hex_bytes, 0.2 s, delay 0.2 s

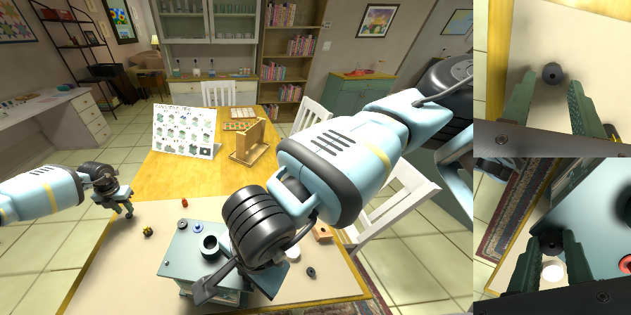R 25 393 104, 0 100 0, -77 0 64, 23. L -450 562 365, 0 100 0, 100 0 8, 35. Base. Camera 618, 0 62 78, 100 0 0

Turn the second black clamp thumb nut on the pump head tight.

8008008007FC803713A6A800800800800800800AEB800800800
